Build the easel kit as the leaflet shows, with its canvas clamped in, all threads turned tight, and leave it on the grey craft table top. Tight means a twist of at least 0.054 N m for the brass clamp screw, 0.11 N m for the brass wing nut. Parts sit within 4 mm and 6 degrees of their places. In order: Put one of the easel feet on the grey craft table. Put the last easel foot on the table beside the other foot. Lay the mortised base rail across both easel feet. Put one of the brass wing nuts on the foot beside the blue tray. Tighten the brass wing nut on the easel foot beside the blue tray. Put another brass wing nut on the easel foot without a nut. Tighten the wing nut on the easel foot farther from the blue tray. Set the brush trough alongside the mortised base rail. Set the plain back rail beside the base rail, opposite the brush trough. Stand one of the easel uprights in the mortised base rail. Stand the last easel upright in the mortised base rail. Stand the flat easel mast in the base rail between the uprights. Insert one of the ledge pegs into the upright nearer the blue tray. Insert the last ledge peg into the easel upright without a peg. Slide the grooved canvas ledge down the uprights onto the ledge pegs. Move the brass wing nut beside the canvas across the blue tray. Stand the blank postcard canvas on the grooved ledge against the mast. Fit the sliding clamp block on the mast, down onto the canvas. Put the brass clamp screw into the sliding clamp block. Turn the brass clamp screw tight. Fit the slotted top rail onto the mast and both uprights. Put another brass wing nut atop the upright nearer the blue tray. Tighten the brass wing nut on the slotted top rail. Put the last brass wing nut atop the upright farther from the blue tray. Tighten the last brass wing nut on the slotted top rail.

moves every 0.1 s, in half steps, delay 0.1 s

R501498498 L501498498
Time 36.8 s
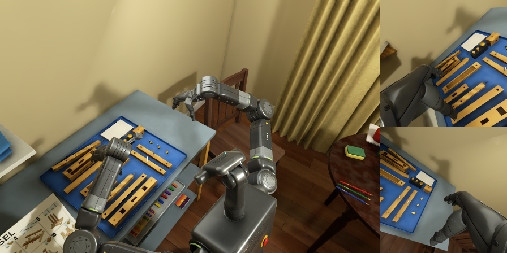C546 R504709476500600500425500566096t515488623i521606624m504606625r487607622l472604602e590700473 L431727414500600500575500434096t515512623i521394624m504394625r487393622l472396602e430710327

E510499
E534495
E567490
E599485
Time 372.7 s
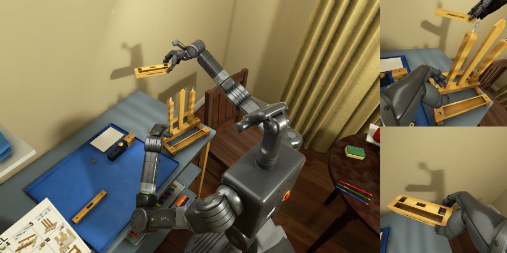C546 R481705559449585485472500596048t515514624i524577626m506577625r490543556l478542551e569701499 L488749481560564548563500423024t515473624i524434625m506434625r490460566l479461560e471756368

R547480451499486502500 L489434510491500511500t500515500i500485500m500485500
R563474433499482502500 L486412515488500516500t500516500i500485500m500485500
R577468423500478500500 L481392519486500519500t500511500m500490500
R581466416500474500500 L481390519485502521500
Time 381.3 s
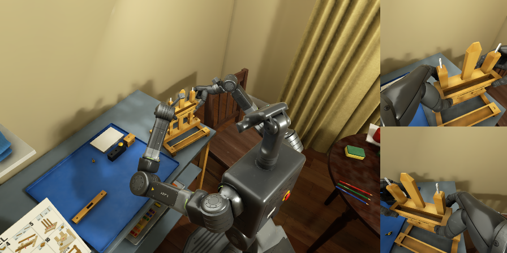C546 R518734520450577459436499577048t515514625i524577626m507576625r490543556l478542551e613748498 L490734496541585534563501422049t516485624i524422625m506422625r490457556l478458551e468733395

R499562497 L499562497
R499560497 L499560497
R499554497499502502500 L499554497
R499548497 L499548497
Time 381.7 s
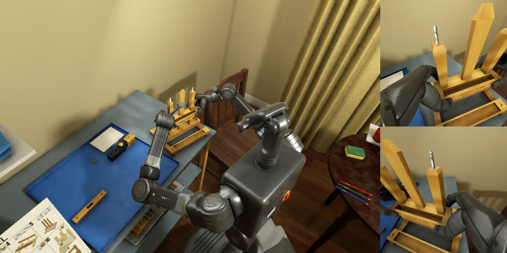C546 R518748520450576459436499577048t516514625i524577626m507576625r490543556l478542551e617755493 L490747496541585534563501422049t516485624i524422625m506422625r490457556l478458551e470741391

R499532497 L499532497
R499518497 L500518496
Lt500476496
hold
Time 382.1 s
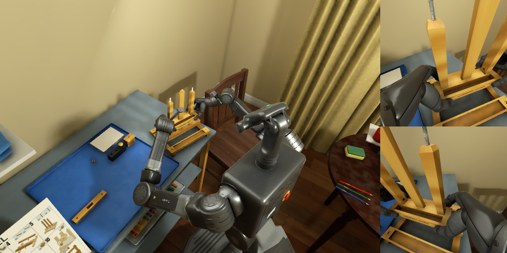C546 R518754520449576459436499577048t515514624i524576626m507576625r490543556l478542551e618758490 L490754496541585534563501422049t516485624i524422625m506422625r490457556l478458551e471745389

L501498498
R501498498
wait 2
L499498497
R499498497500500500500t502519497i499491498m499490497 Lt500488499i499506500m500506499
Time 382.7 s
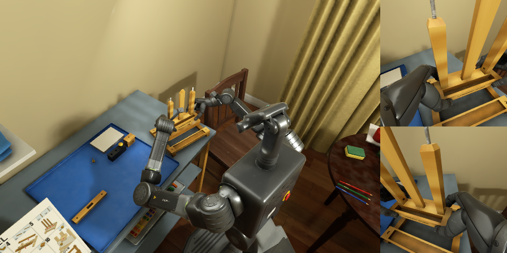C546 R518754520449576459436499577048t515514624i524577626m507576625r490543556l478542551e619758490 L490754496541585534563501422049t515485625i524422625m506422625r490457556l478458551e471745389

Rt499500500i500499500m500499500 Lt500499500i500501500m500501500
Rt500499500i500501500m500501500 Lt500501500i500499500m500499500
Rt500499500i500502500m500502500 Lt500501500i500498500m500498500
Rt500499500i500502500m500502500 Lt500501500i500498500m500498500
Rt500498500i500503500m500503500 Lt500502500i500497500m500497500
Rt500494500i500507500m500508500r500499504l501498502 Lt500508500i500492500m500492500r500500503l500501503
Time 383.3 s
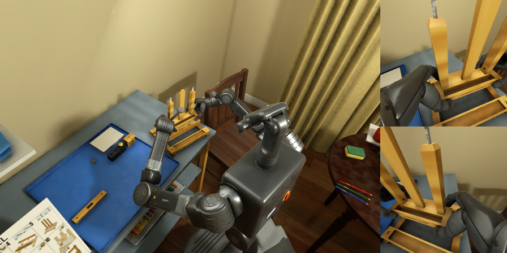C546 R518754520449576459436499577054t515510625i524579626m507579625r490543556l478542551e619758490 L490754496541585534563501422054t515488625i524420625m506420625r490457556l478458551e471745389

Rt500492500i500510500m499510500l500499503 Li500492500m500492500r500501504
Rt500495500r500498507l501498506 Lr500502507l501502506
Rl500499504 Ll500501504
Rr500501503 Lr500499503l500500502
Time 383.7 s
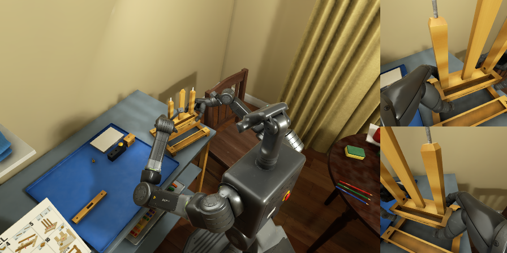C546 R518754520449576459436499577070t515504625i524588626m507588625r490541561l478540554e619758490 L490754496541585534563501422069t515495625i524411625m506411625r490459560l478460554e471745389

Rt500501500r500500502l500500502 Lr500500502l500500502
Rr500500502 L499496497r500500502l501501503
R501496498r500499502l500500502 Lr500501502
R506490501 L494490491
R514482508 L486482484e486486492
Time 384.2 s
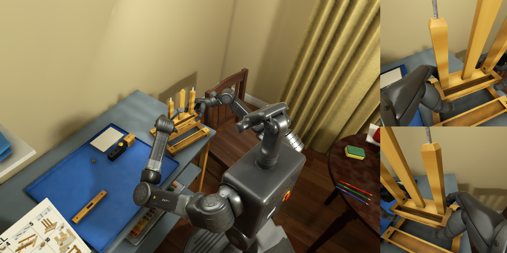C546 R518754520449576459436499577070t515504625i524589626m506589625r490541565l478540558e619758490 L490754496541585534563501422070t515496625i524411625m506411625r490459565l479461559e471745389

R524472518l501499501 L474472477
R537462528 L464464468
R542462531 L460462466
R535468527 L465468469
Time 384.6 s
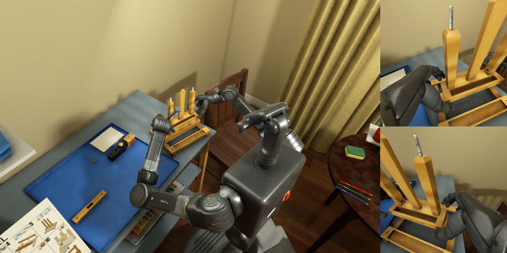C546 R522749524449576459436499577070t515504625i524589626m506589625r490540566l479539560e621755492 L485749493541585534563501422070t515496625i524411625m506411625r490460566l479461560e468742386

R521480515 L478480479
R508490505 L490492489
hold
L499498497
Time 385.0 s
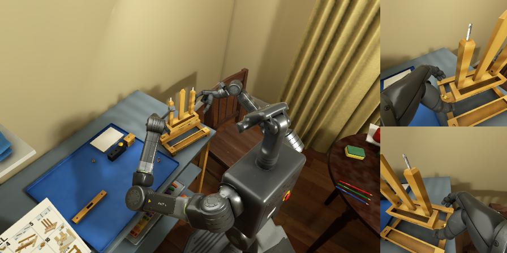C546 R527745528449576459436499577070t515504625i524589626m506589625r490540566l479539560e623752493 L480745488541585534563501422070t515496625i524411625m506411625r490460566l479461560e465740383

hold
L499496494
L490498486
L476498473
L456498454
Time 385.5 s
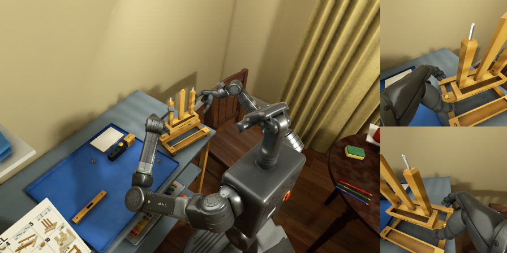C546 R527745528449576459436499577070t515504625i524589626m506589625r490540566l479539560e623752494 L479745487541585534563501422070t515496625i524411625m506411625r490460566l479461560e465740382

L438498437
L426498426
L425498424
L422498421
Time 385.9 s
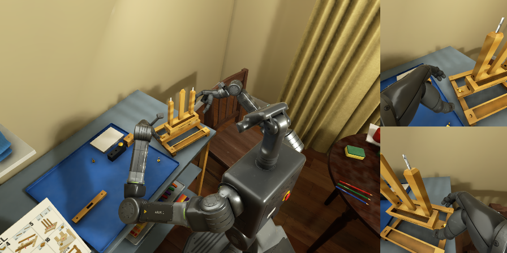C546 R527745528449576459436499577070t515504625i524589626m506589625r490540566l479539560e623752493 L466745475541585534563501422070t515496625i524411625m506411625r490460566l479461560e461741370

L422498421
L425498424e485482427
L430498430e488482436
L445498444
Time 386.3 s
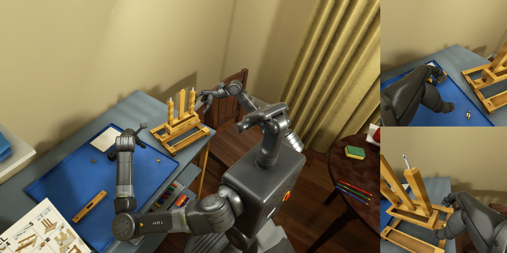C546 R527745528449576459436499577070t515504625i524589626m506589625r490540566l479539560e623752493 L451745460541585534563501422070t515496625i524411625m506411625r490460566l479461560e458739355

L464498463
L483498482
hold
hold
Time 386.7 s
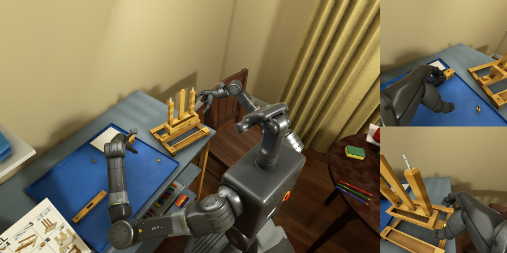C546 R527745527449576459436499577070t515504625i524589626m506589625r490540566l479539560e623752494 L444745453541585534563501422070t515496625i524411625m506411625r490460566l479461560e457737348

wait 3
L503496499
hold
L503498499
hold
hold
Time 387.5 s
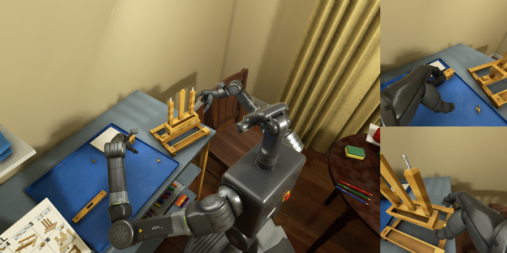C546 R527745528449576459436499577070t515504625i524589626m506589625r490540566l479539560e623752494 L444745453541585534563501422070t515496625i524411625m506411625r490460566l479461560e457737348

B500500496
B500501484
B499501466
B499501450
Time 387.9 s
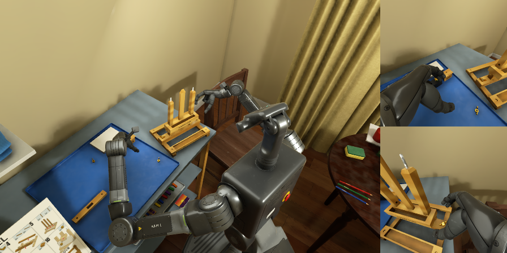C546 R531745529448576461439499579070t515504625i524589626m506589625r490540566l479539560e625752493 L446745457542585533561501420070t515496625i524411625m506411625r490460566l479461560e456737350

B499502439
B499502434
R501498498 B499502432
B499502437
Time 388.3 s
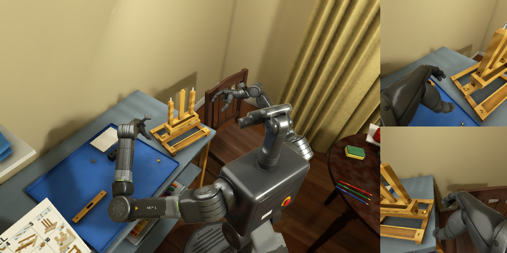C546 R559745534442576471454499589070t515504625i524589626m506589625r490540566l479539560e643752482 L462745479547585524545501411070t515496625i524411625m506411625r490460566l479461560e452737370

B499502446
B499501459
B499501477
hold
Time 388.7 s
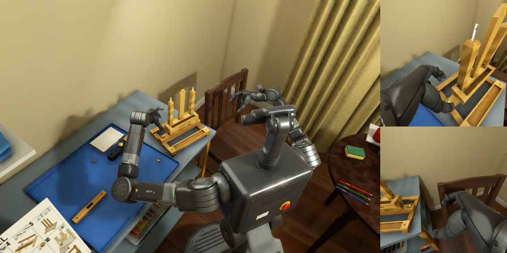C546 R580745534438576480468499595070t515504625i524589626m506589625r490540566l479539560e658752469 L477745494550585517532501405070t515496625i524411625m506411625r490460566l479461560e451737390

L500498498500500500500
hold
hold
L500496498
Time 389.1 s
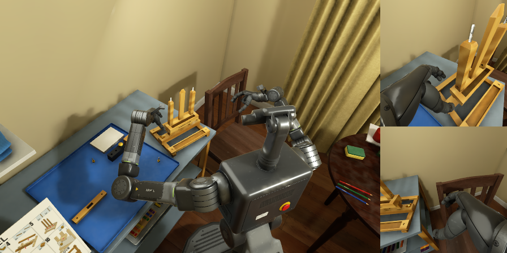C546 R581745534438576480468499595070t515504625i524589626m506589625r490540566l479539560e659752468 L477745494550585517531501405070t515496625i524411625m506411625r490460566l479461560e451737391

hold
hold
L500498498
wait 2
Li500499500
Lt500503500i498495500m499510498
Lt500509500i495490500m498531484
Lt500513499i494489500m499540464
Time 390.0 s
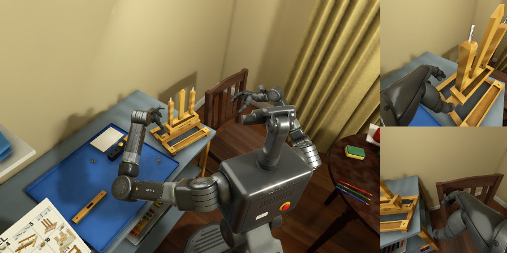C546 R581745534438576480468499595070t515504625i524589626m506589625r490540566l479539560e659752468 L477745494550585517531501405071t515497625i523409626m506413625r490460566l479461560e451737391

Lt500512498i494490498m501531454
Li496494498
hold
Lm500501496
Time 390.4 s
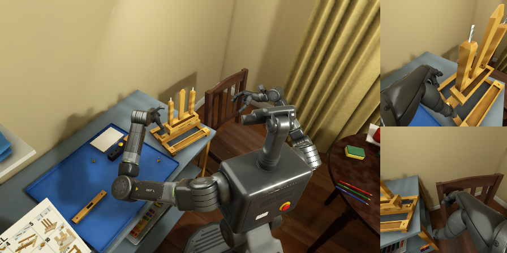C546 R581745534438576480468499595070t515504625i524589626m506589625r490540566l479539560e659752468 L477745494550585517531501405069t515511623i516398625m506455578r490460566l479461560e451737391

Lt500501500
hold
hold
hold
L485502491498490502500t500495502i500505501
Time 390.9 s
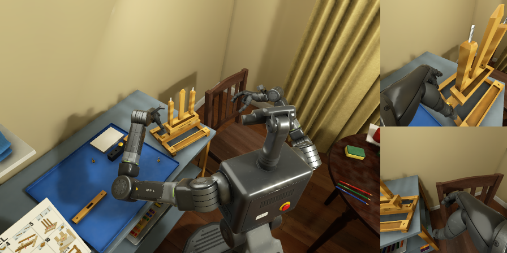C546 R581745534438576480468499595070t515504625i524589626m506589625r490540566l479539560e659752468 L477745494550585517531501405071t515513623i515397625m506456575r490460566l479461560e451737391

L467510483494480501500t500490502i500511501
L436520471487462504500t500489501i500510500
L414528461481448504500t500489500i500506498
L399532454476436506500t500491496i500507490
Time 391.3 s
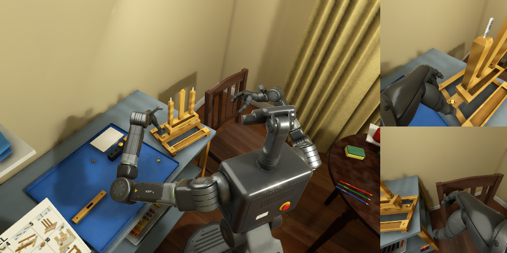C546 R581745534438576480468499595070t515504625i524589626m506589625r490540566l479539560e659752468 L471747492547586520544497410056t515503625i516409626m506456575r490460566l479461560e449736388

L396532451475434505500t500490490i500511482
L392530448472432507500t501488483i501510484
L392526448472432509500t501490486i501510491
L390522450471432511500t500489491i501511498
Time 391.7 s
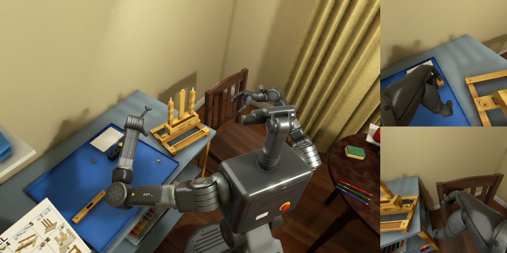C546 R581745534438576480468499595070t515504625i524589626m506589625r490540566l479539560e659752468 L449754482534591523579486440035t516489615i516422610m506456575r490460566l479461560e447734382

L389520454471434511500t500490497i501511500
L386522457473434511500t501489499i501505500
L390526458475434513500t500498500i500501500e503486535
L392530456477432514500t500499499i500504498m500500498r500500499l500499499e505486538
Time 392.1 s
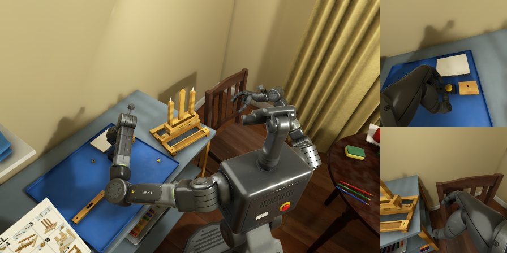C546 R581745534438576480468499595070t515504625i524589626m506589625r490540566l479539560e659752468 L426759473518597517598484485016t517476606i517433608m506457574r490460566l479461560e447731385

L395534453479432512500t500503500i500502500m501500500r500500501l500499500
L406542449480434510500t501497500r500500501
L419546445482438511500t500498500i500501500m500500501
L444540454486452507500t500493498i501507497m500500498r500500497l500500498
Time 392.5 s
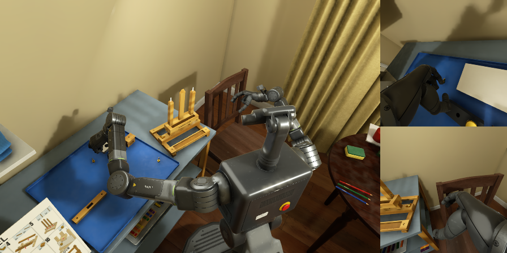C546 R581745534438576480468499595070t515504625i524589626m506589625r490540566l479539560e659752468 L404767463505600507594493533015t517475606i517435607m507457574r490460566l479461559e448729392

L466528467489468504500t500499500i500500501m499500500r499500500l500501500
L485512483493484503500t501499501i500498501m500500501
L497502493r500500501
hold
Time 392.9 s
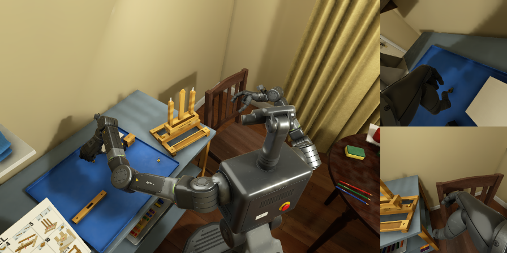C546 R581745534438576480468499595070t515504625i524589626m506589625r490540566l479539560e659752468 L395773456500600500583500556010t517471606i518436608m506457574r490460566l478461559e450730398

hold
hold
L500520498502502498500
L500542498
